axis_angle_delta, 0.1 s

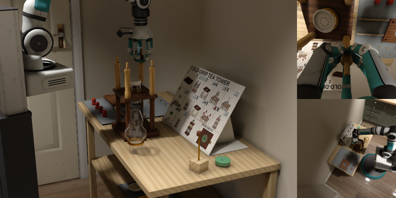R 497 -100 315, 0 0 -100, 92 39 0, 17, tips 0 -16 146, 15 -5 146, 9 14 146, -10 13 146, -15 -5 146. Base. Camera -580 -1522 715, 59 75 -31, 79 -62 0

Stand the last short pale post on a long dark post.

position: 0.0 0.1 -0.5; gripper: 0.2; thumb: 0.0 1.8 -1.1; index: -2.5 0.9 -1.8; middle: -1.4 -2.2 -1.7; ring: 1.6 -2.1 -1.7; little: 2.3 0.8 -1.5
